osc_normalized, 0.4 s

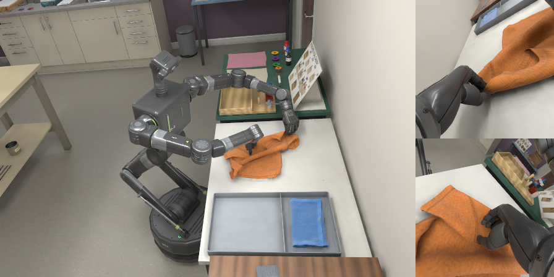R 422 175 23, 0 0 -100, -65 76 0, 28, tips 15 25 125, 21 68 126, 4 69 125, -12 69 122, -27 71 110. L 560 392 31, 2 -13 -99, -75 65 -10, 0, tips 15 -39 125, 22 -51 126, 5 -49 126, -13 -47 121, -27 -49 110. Base. Camera 1165 -1134 1305, -49 62 -61, 84 53 -13

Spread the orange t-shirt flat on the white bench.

[-0.002, -0.005, -0.043, 0.000, 0.000, 0.000, 0.40, 0.000, 0.000, 0.000, 0.000, 0.000, 0.000, 0.000, 0.000, 0.000, 0.000, 0.000, 0.000, 0.000, 0.000, 0.000, -0.002, -0.002, 0.003, 0.000, 0.000, 0.000, 1.00, 0.000, 0.000, 0.000, 0.000, 0.000, 0.000, 0.000, 0.000, 0.000, 0.000, 0.000, 0.000, 0.000, 0.000, 0.000, 0.000, 0.000, 0.000]
